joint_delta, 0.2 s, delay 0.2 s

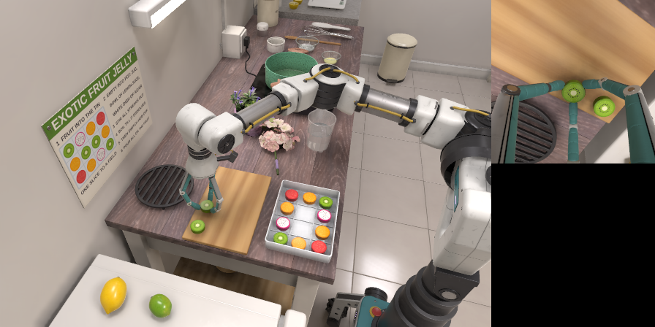R joints 106 3 -92 71 98 -91 -29, 668 106 34, 0 0 -100, -14 99 0, 34, tips 0 -22 199, 20 12 199, -21 12 199. Torso joints 251. Base. Camera 303 640 808, 30 -66 -69, -91 -41 0

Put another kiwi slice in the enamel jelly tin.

R543579521698541490623486t500505499i494496498m506496498 B500500500
